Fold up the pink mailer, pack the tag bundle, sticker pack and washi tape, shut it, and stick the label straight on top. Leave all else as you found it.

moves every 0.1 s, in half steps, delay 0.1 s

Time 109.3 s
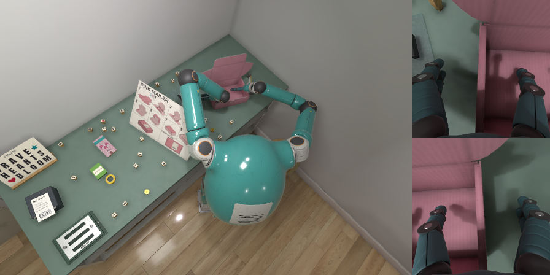C565 R602824493481581556595500532126t500426646i512573647m488573647e681775428 L549823474481580556595500533126t500575645i512426646m488426647e507725426

R504500501 L504500501 B500500501
R510500503500502500500 L511500505500502500500 B499500504
R518502501 L516502510500504500500 B498500508
R524500501500504500500 L522500511500504500500 B497500511
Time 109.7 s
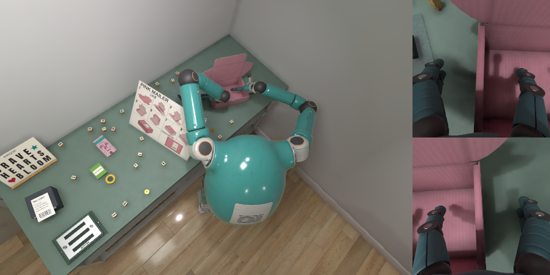C565 R602824494481581556595500532126t500425645i512574647m488574647e681775428 L549823474481580556595500532126t500575645i512426646m488426647e508725426

R531500504500506500500 L528500512500506500500e521500505 B496501514
R537500505500506500500 L530500516500508500500e525500507 B496501516
R541500504500508500500 L535500517500508500500 B495500518
R543502504500508500500 L539502521500508500500 B495500520
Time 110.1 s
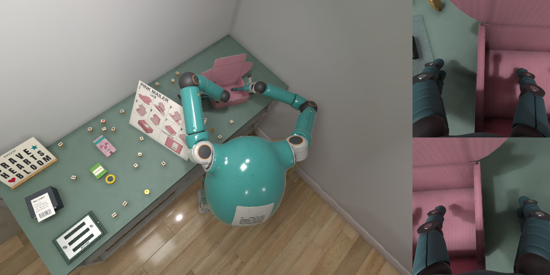C565 R602823494480581556594500533126t500425645i512574647m488574647e681774428 L549823474481580556595500532126t500575645i512426646m488426647e508726422

R547500504500508500500e527488488 L541502521500508500500 B495501521
R547498506500508500500 L541500521500508498500 B495501521
R545500506500508500500 L541500521500508498500 B494501522
R547500506500510500500 L543500522500508500500 B494500522
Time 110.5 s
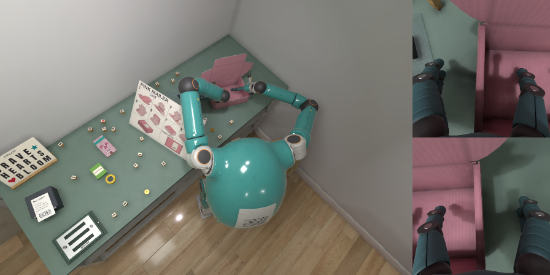C565 R602824494480580556594500533126t500425645i512574647m488574647e682772429 L549823474481581556595500533126t500575645i512426646m488426647e509728417

R547500504500510500500 L541500521500508500500e531506508 B495500520
R543502504500508500500 L537498519502508500500 B495501519
R537502505500506500500 L533500518502508500500 B495501518
R531498504500506500500 L528500514500506500500 B496500516
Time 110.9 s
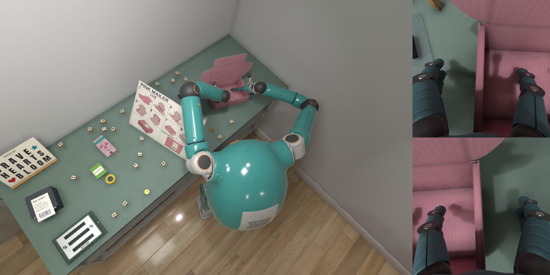C565 R602824494480580556595501532126t500425645i512574647m488574647e682771429 L549823474481580556594500533126t500575645i512426646m488426647e510729412

R529500502500506500500 L524500513500506500500 B497500513
R525502503 L520500511 B498500510
R514500502500502500500 L513500508500502500500 B498500506
L506500503500502500500 B499500503
